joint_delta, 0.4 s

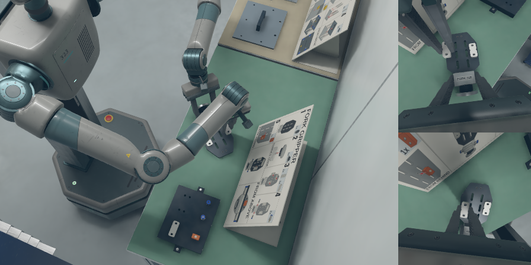R joints 70 5 -75 77 -108 96 112, 622 64 64, -6 4 -100, -69 -72 1, 21. L joints 64 41 -85 125 -128 73 41, 532 97 34, 29 -28 -92, -69 -72 0, 60. Torso joints 764. Base. Camera 770 -591 1415, -16 40 -90, 94 35 -1

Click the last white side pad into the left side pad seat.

R482501490492484476491479 L501500500501501501500490 B500500500
